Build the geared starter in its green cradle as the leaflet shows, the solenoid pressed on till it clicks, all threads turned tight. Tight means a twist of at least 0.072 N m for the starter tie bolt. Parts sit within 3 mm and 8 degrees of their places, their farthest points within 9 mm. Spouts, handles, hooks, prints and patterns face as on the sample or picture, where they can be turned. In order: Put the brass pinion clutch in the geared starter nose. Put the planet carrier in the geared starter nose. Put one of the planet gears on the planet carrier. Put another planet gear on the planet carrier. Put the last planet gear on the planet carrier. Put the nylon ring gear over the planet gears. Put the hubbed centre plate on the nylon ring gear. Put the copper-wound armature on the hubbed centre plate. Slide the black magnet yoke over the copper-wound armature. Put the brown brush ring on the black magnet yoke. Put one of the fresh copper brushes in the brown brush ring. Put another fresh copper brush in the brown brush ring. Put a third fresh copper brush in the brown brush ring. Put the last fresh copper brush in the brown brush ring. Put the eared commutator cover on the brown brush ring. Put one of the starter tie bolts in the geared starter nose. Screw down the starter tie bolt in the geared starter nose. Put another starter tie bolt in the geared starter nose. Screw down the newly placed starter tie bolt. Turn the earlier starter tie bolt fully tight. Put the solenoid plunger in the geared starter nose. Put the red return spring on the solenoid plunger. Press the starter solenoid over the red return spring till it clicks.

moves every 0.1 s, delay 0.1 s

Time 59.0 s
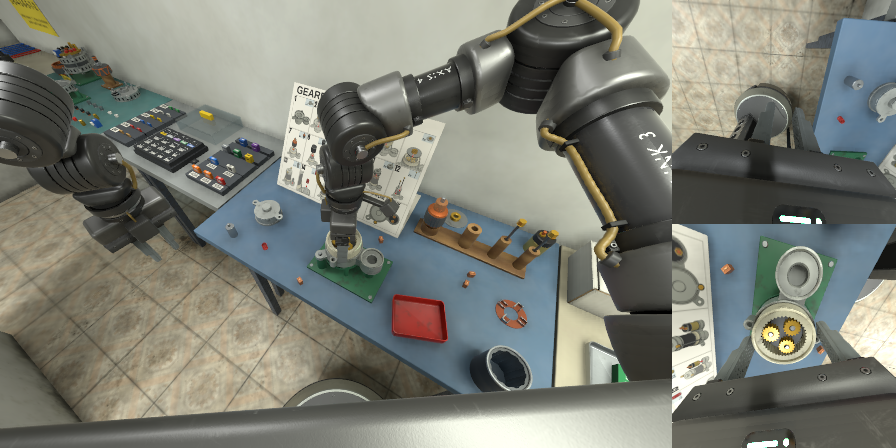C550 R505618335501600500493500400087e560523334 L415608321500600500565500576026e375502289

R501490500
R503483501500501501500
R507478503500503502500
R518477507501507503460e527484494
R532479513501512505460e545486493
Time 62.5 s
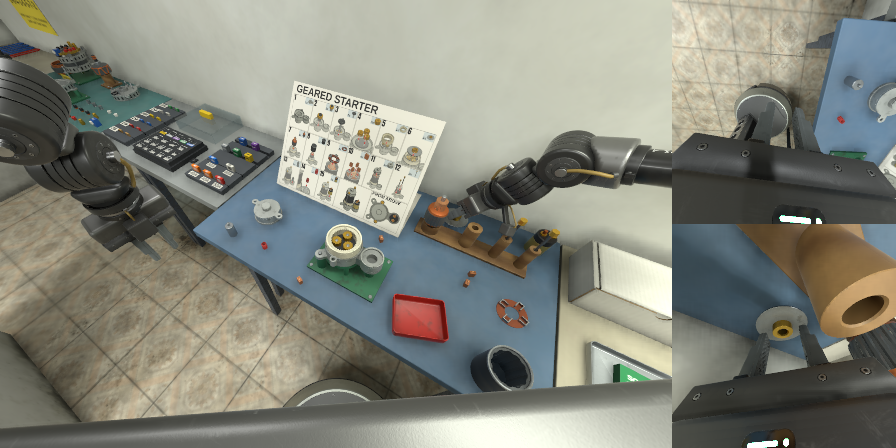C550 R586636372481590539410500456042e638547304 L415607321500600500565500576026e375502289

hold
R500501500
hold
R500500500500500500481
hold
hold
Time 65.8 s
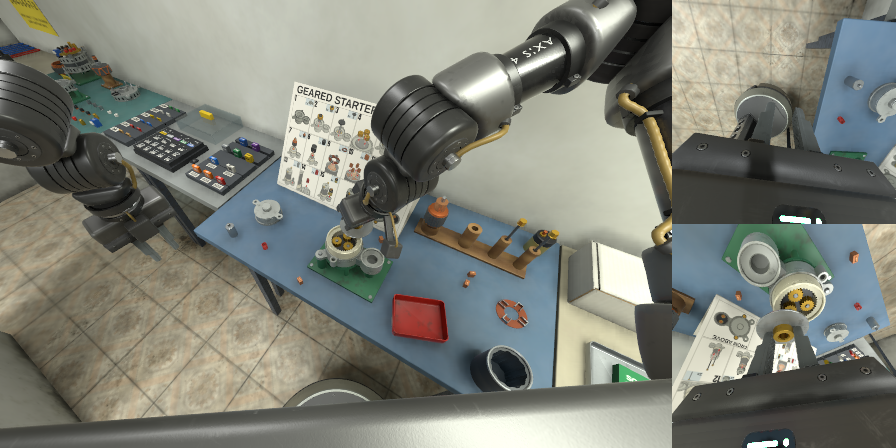C550 R507606337481590540410501456027e567516331 L415607321500600500565500576026e375502289

R495514497e489511504
hold
R501501500
hold
hold
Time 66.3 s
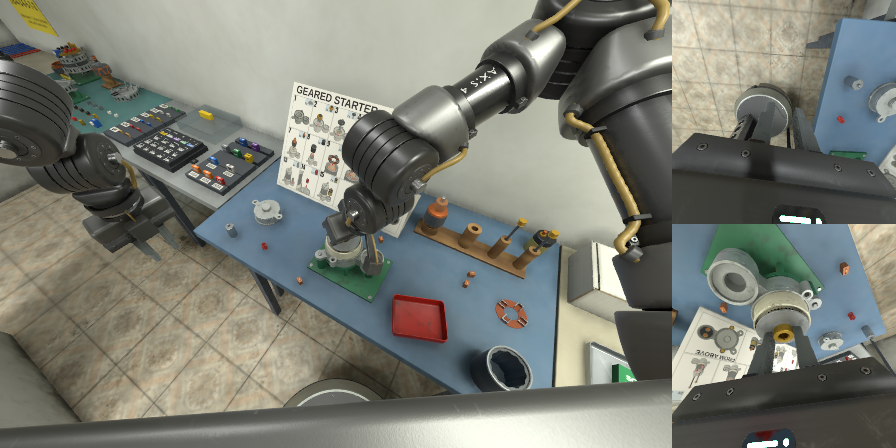C550 R504611335481590540410500456027e564519332 L415607321500600500565500576026e375502289

R500502500
R501504500
R501506500
R500505500
R500504500
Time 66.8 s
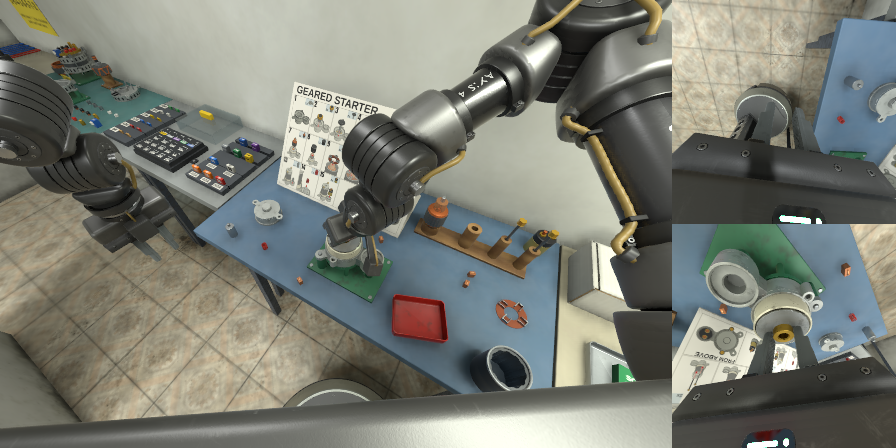C550 R505613335481590540410500456027e564520333 L415607321500600500565500576026e375502289

R500502500
hold
hold
R500501500500500500510
R500501500500500500507
hold
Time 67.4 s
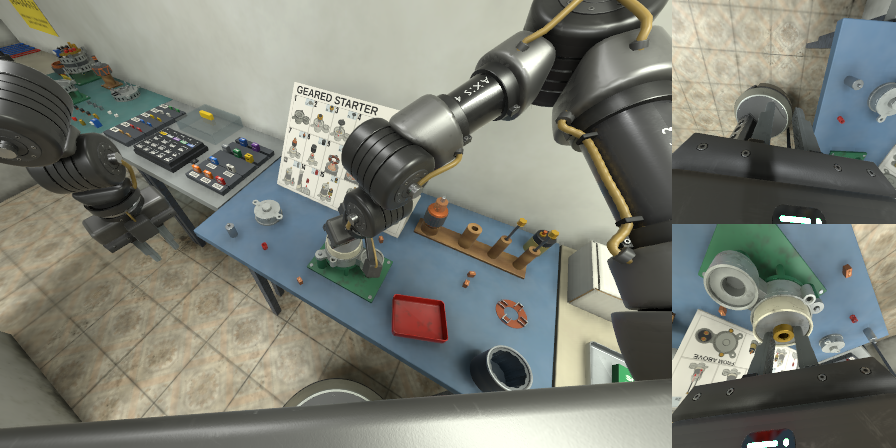C550 R505614336481590540410500456027e564521333 L415607321500600500565500576026e375502289

hold
hold
hold
R500496499
R500491499
R503486501500499500500
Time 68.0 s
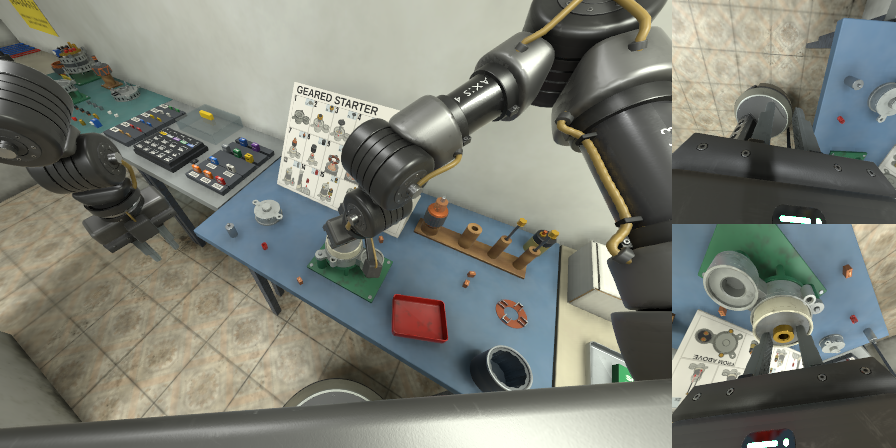C550 R504613335481590540410500456034e564520333 L415607321500600500565500576026e375502289

R510483504499497499500
R521482508496494498508
R534484513493490496500
R543487517492487495500
R548490519491485494500e563500485
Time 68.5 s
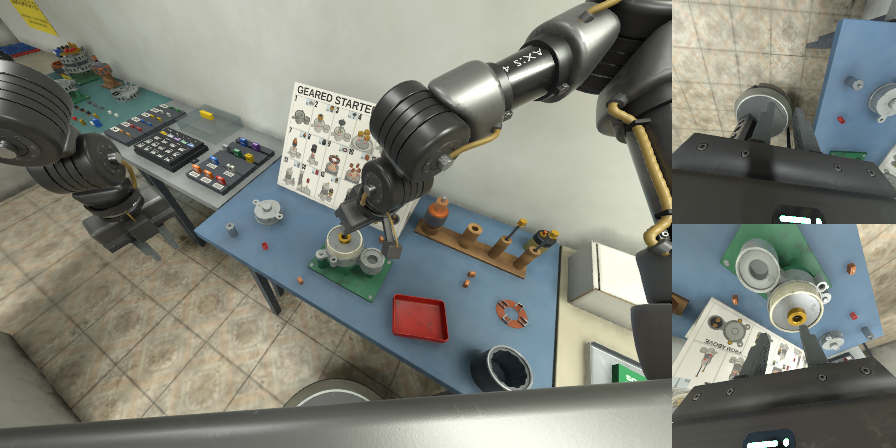C550 R514605339481593532415501447042e585517330 L415607321500600500565500576026e375502289

R549491519491484494500e555500483
R550492519491484493500e545499483
R549493519492484493500e534499485
R550494520493485492500
R551495520493485491500
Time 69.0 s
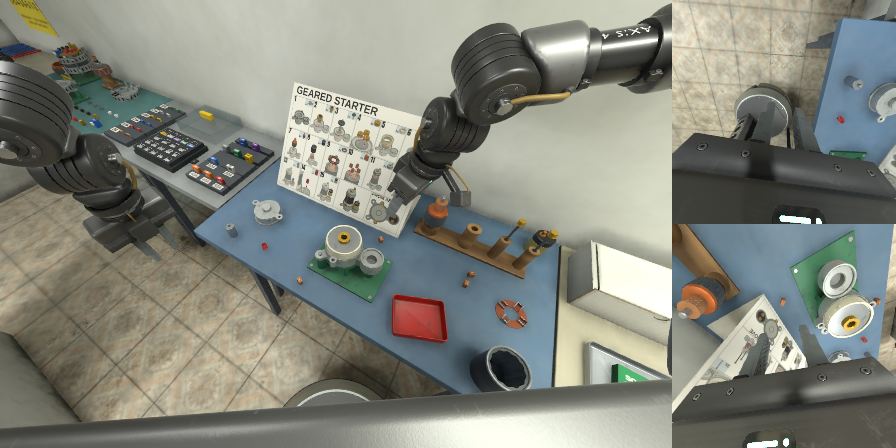C550 R539601349485598513433500426042e606517322 L415608321500600500565500576026e375502289

R551497520494484491500
R547499519495485491500
R542503516495487492500
R531507512497491494500
R517510507499495496500
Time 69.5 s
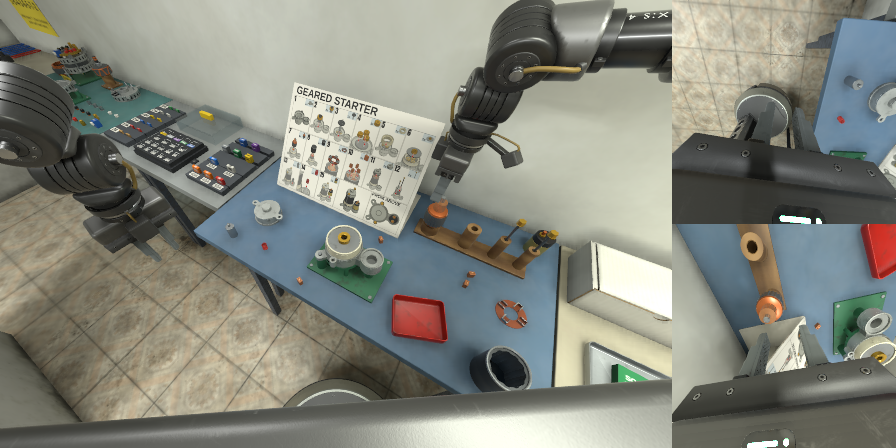C550 R562601358498600501453500412042e609516320 L415608321500600500565500576026e375502289

R506510503
R501505500500499499500
hold
hold
hold
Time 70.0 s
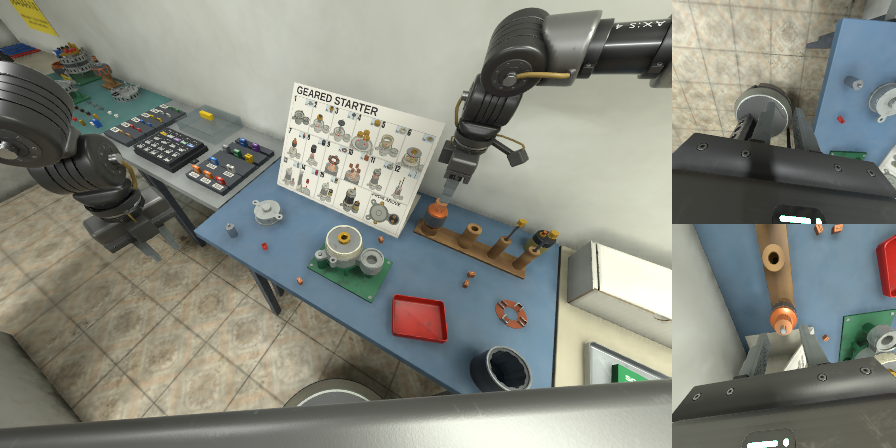C550 R565604359500600500456500410042e609517320 L415608321500600500565500576026e375502289

R500503501
R499508502
R499514501e498505503
R500519500
R500521499
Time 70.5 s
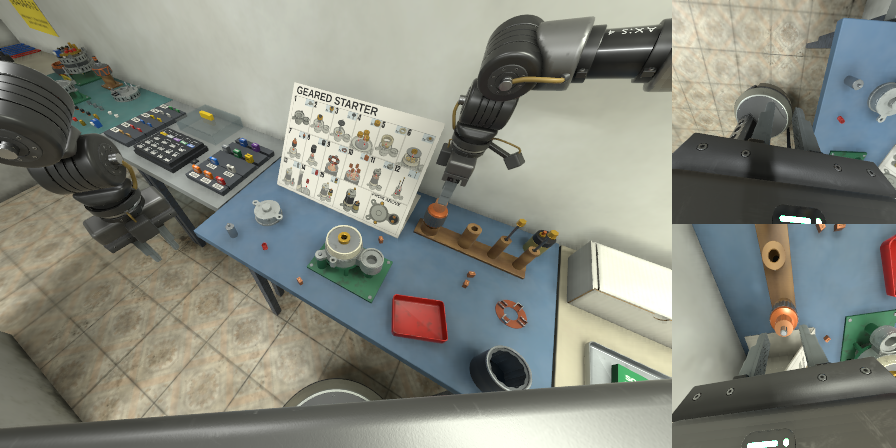C550 R565608360500600500455500410042e609520322 L415608321500600500565500576026e375502289

R500519500
R500514500
R500508500
R500504500
hold
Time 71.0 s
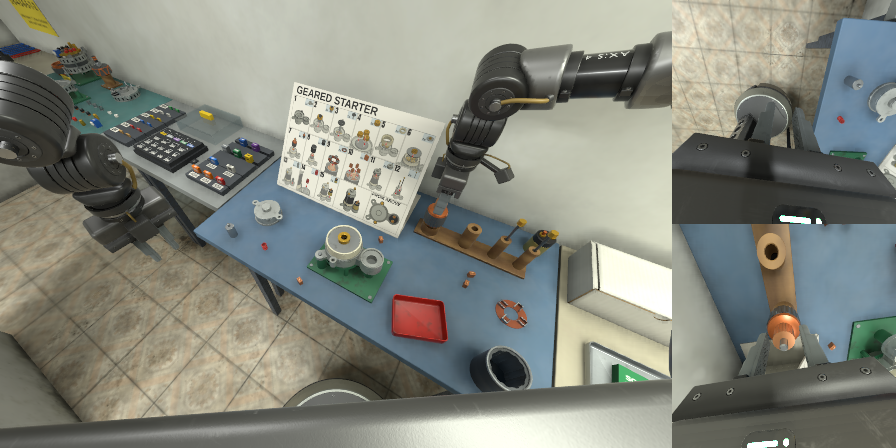C550 R565615360500600500455500410042e608523323 L415607321500600500565500576026e375502289

hold
R500500500500500500479
hold
hold
R500500499
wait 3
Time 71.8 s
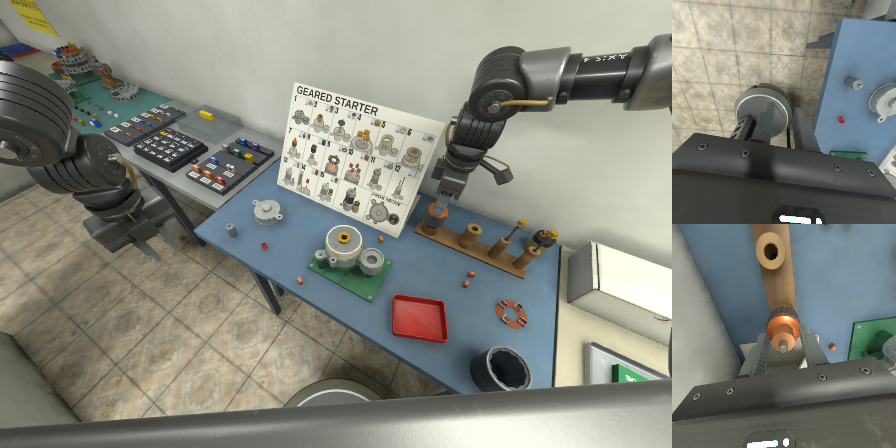C550 R565615360500600500455500410029e609524323 L415608321500600500565500576026e375502289

hold
R500499500
R500493500500500500492
R500485500
R499471500
R496460498
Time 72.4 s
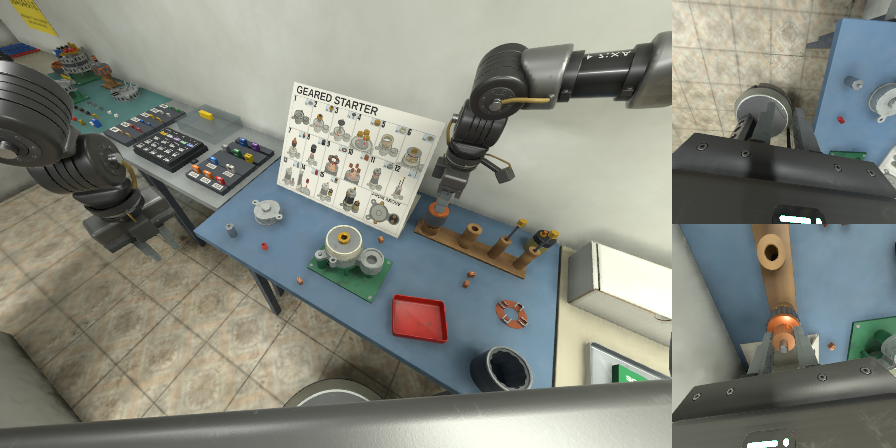C550 R565613360500600500455500410028e608521322 L415607321500600500565500576026e374502289

R483451493e488465491
R470452487e479460492
R458459483e473465496
R451470480e470476501
R447478478e467483504
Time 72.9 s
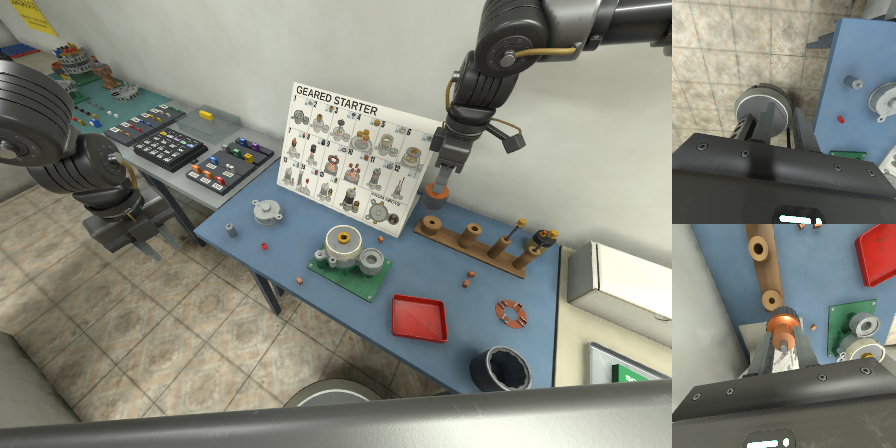C550 R552592355500600500455500410028e599506320 L415608321500600500565500576026e375502289

R446482477e463484504
R445484477e458479500
R444487477e456480499
R443489476e454486500
R445493477e455493502
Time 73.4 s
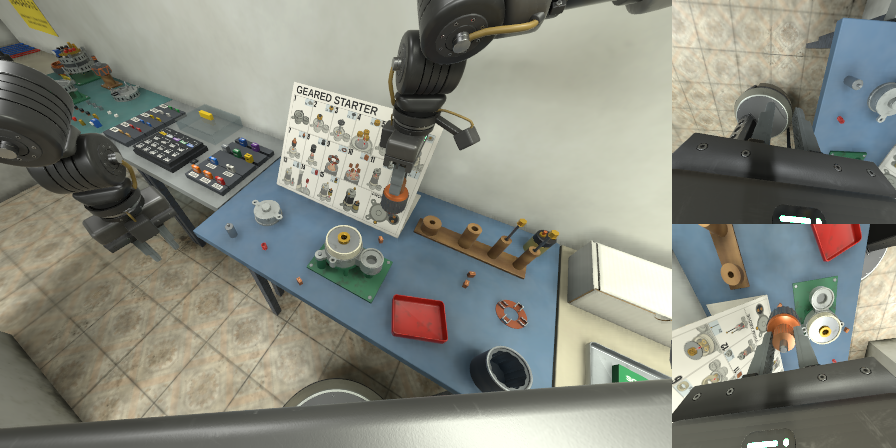C550 R525585343500600500455500410028e578497320 L415607321500600500565500576026e375502289

R451501480e458499504
R458508482e463504505
R474513488e475508506
R488513495e488509505
R498508499e497505503
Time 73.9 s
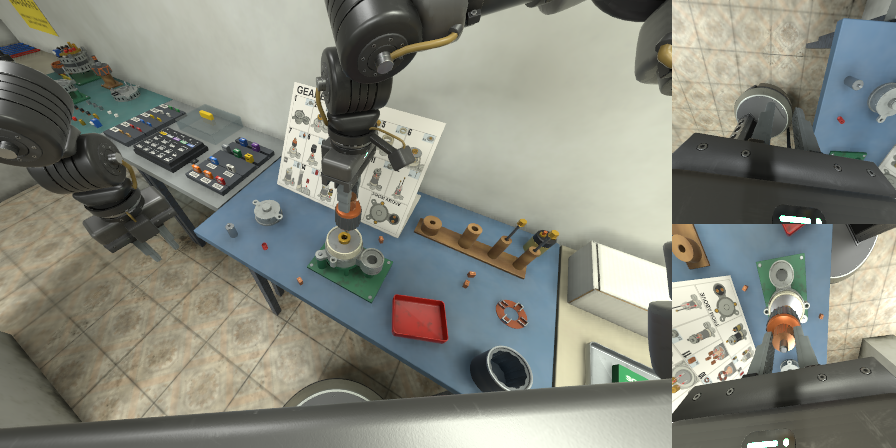C550 R505588335500600500456500410028e563500323 L415608321500600500565500576026e375502289

Re500502501
hold
hold
hold
hold
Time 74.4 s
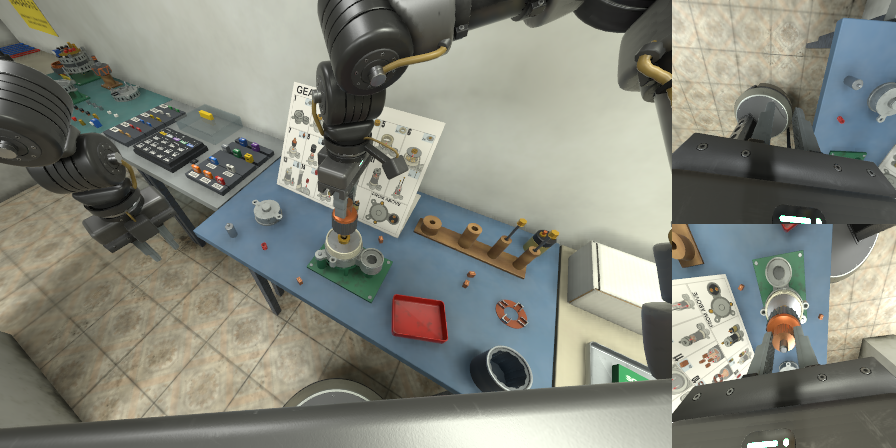C550 R505590335500600500455500410028e563500323 L415607321500600500565500576026e375502289

R501500499
R500503499
R500507499
R500508499499500499500
R500509499
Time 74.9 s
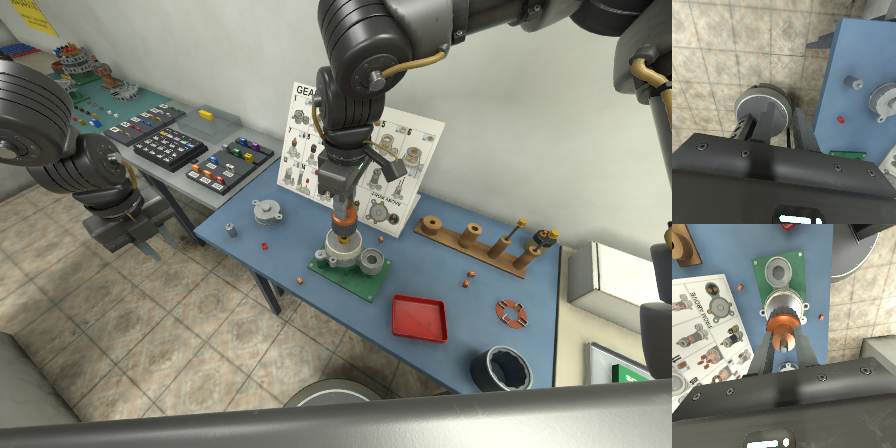C550 R505593335500600500455500410028e562502325 L415607321500600500565500576026e375502289

R500508499500500500500
R500507499
R500505499
R500503499
hold
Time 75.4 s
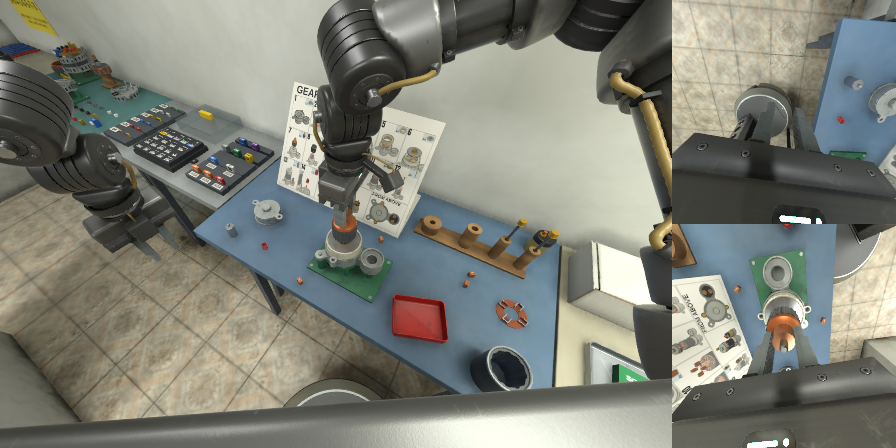C550 R505597335500600500455500410028e562505326 L415607321500600500565500576026e375502289

hold
R500501499500500500510
R500501500500500500507
hold
R500500500
hold
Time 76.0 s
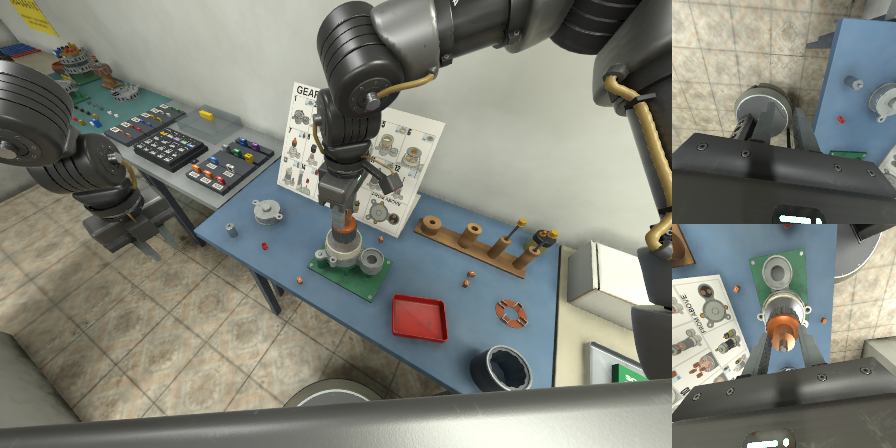C550 R505598335500600500455500410035e562505326 L415607321500600500565500576026e375502289

R500494499
R500488499
R500478500
R501472500
R501474500e502482489
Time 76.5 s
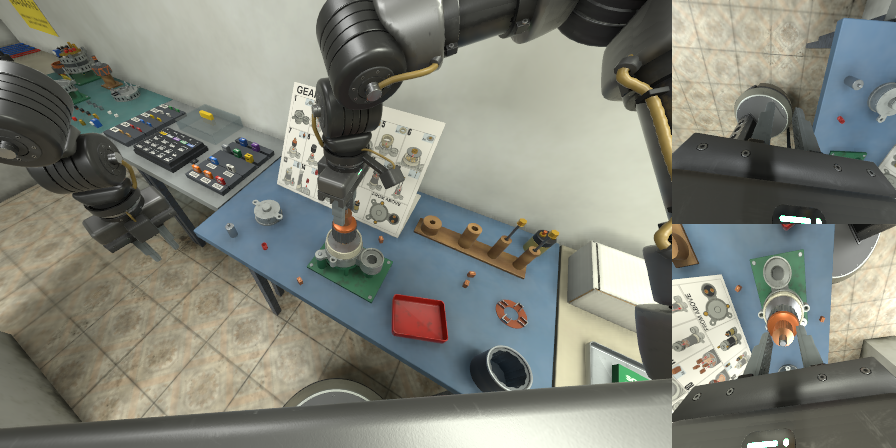C550 R504592335500600500455500410035e563501324 L415607321500600500565500576026e375502289

R500483500e500486491
R500491500e499493495
R500497500
hold
hold
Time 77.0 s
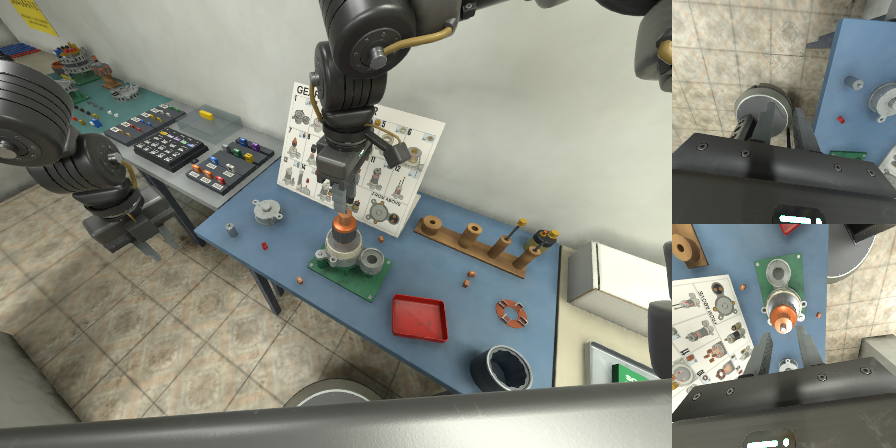C550 R505585335500600500455500411035e563497321 L415607321500600500565500576026e375502289

R500499500 L500498500
R500495500e500495500 L500495500e500495500
R500489500e500489500 L500490500e500489501
R500484499e500483501 L500484500e500483501
R501480499e500479500 L501479499e500479500
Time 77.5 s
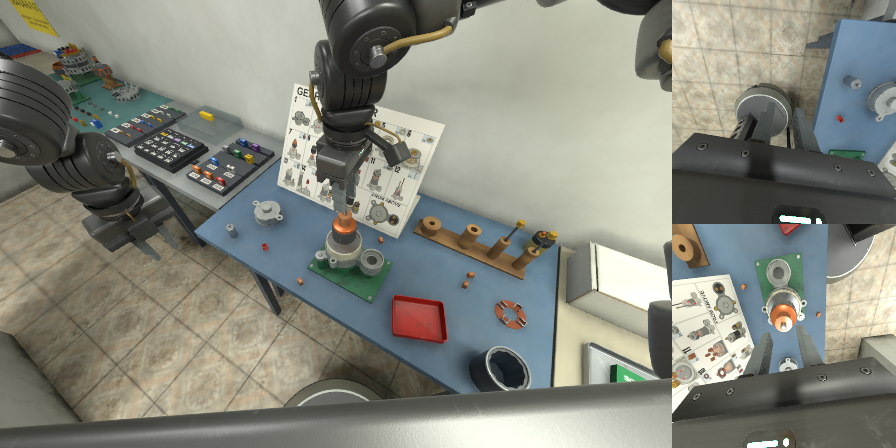C550 R505585335500600500455500411035e563496321 L415607321500600500565500576026e375501289

R500475499e500476499 L501474499e500476498
R500471500e500474498 L500471500e500474497
R500472500e500475499 L500472500e500474498
R500475500e500476500 L500476500e500476500
R500478500e500477500 L500478500e500477501
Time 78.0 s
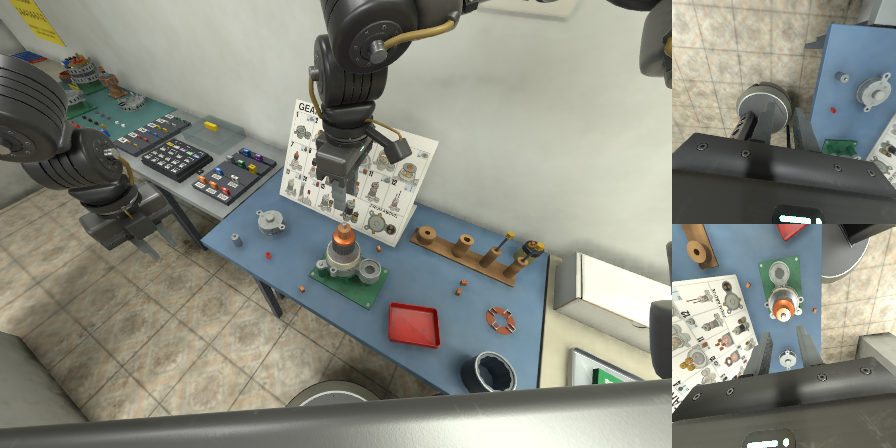C550 R505583335500600500455500410035e563495321 L415605321500600500565500576026e375500288

R500478500e500478500 L500478500e500478500
R500479500e500479500 L500478500e500478500
R500478500e500478500 L500478499e500478500
R500477500e500477500 L500477499e500477500
R500477500e500477500 L500478500e500478501
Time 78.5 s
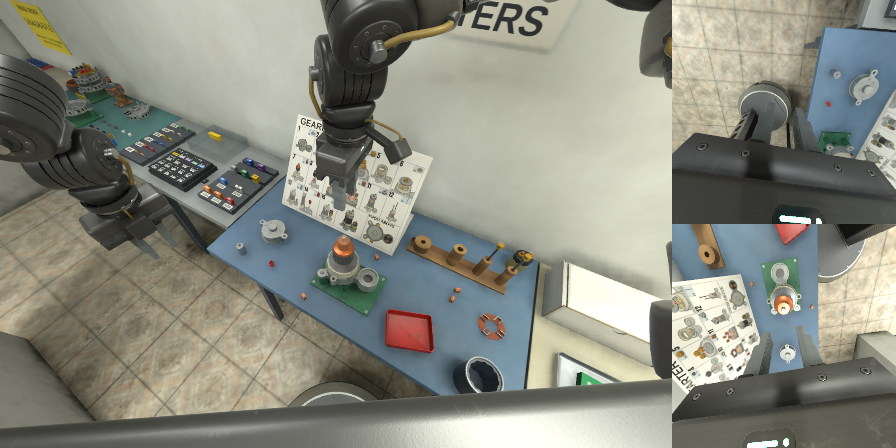C550 R504584335500600500455500411035e563495321 L415606321500600500565500576026e375500288

R500478500e500478500 L500478500e500478501
R501478500e500478500 L500478500e500478500
R501478500e500478500 L500477500e500478500
R500478499e500478500 L501478500e500478500
R500478499e500478500 L501478500e500478500
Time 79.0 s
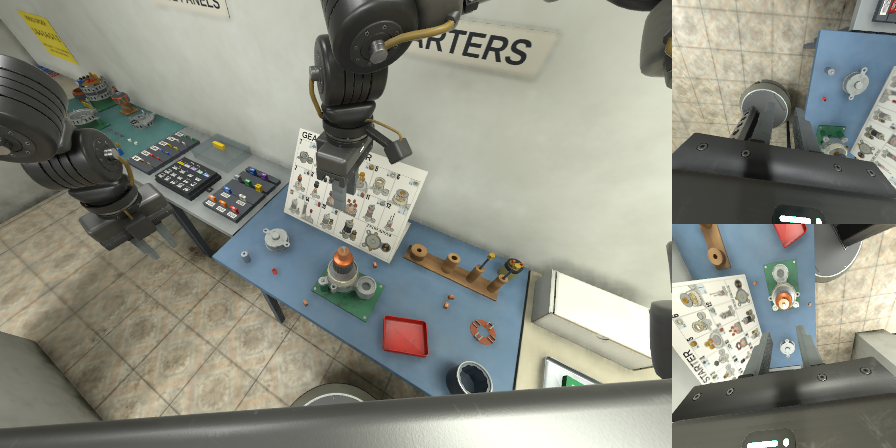C550 R505584335500600500455500410035e563495321 L415606321500600500565500576026e375500288

R500478500e500478500 L500478500e500478500
R500478500e500478500 L500478500e500478500
R500478500e500478500 L500478500e500478500
R500480500e500479501 L500480500e500479501
R500483500e499481503 L500483499e500481503
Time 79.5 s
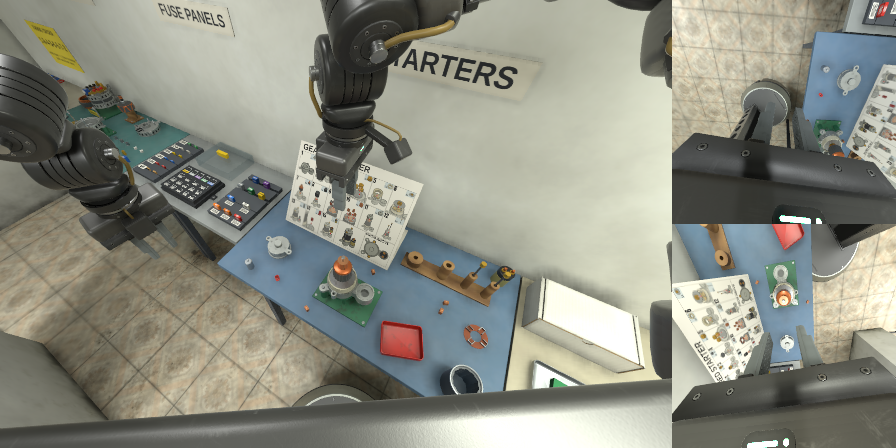C550 R505584335500600500455500411035e563495321 L415606321500600500565500576026e375500288

R500488500e499486503 L500488500e500486503
hold
hold
hold
hold
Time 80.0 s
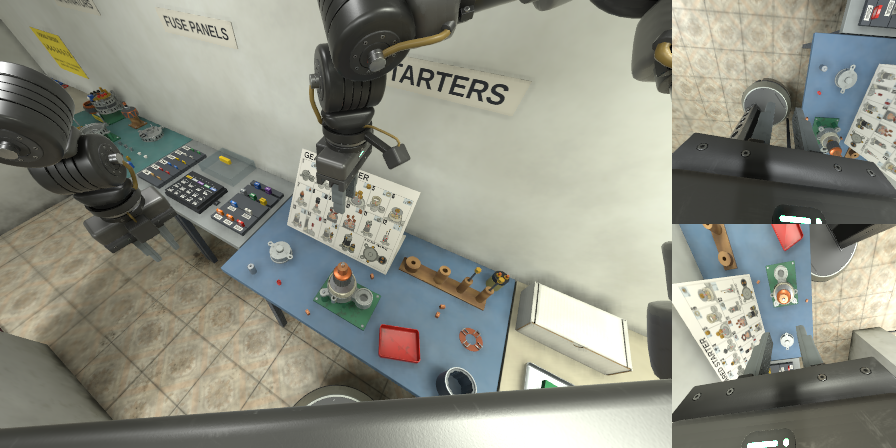C550 R504586335500600500455500410035e563497321 L415608321500600500565500576026e375502289

hold
R506499495500501500500
R511502491500502499500
R519510485499505499500
R525521481499507499500
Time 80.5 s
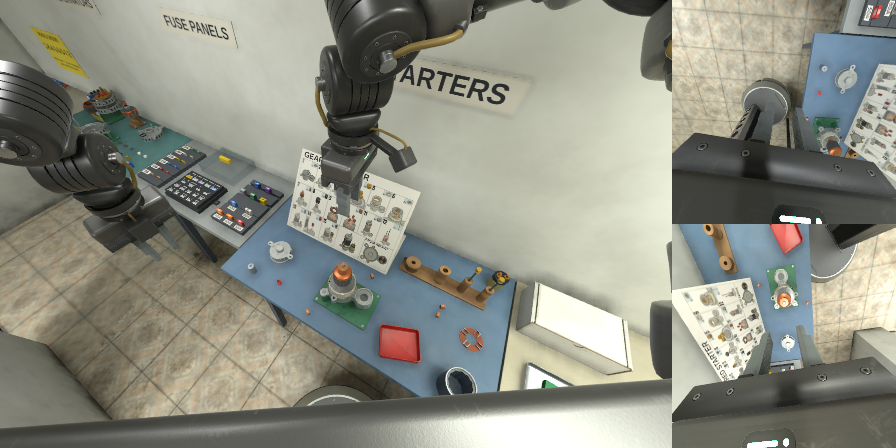C550 R509587332501600500452500412035e566498322 L415607321500600500565500576026e375502289

R531531477499510498500
R535537476498513497500 L501499500
R536540476497516497500
R536541477497517497540e520526511
R536541477497518497540e519527510
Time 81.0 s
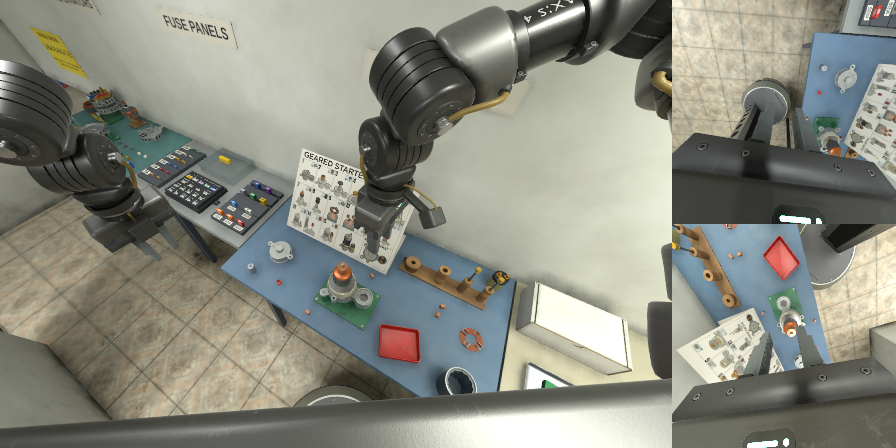C550 R525605320505600495433500425035e577509327 L415607321500600500565500576026e375502289

R535541477497519497540
R535541477497519497539
R535541477496519497500
R534539477496519498500
R534540475496519498500
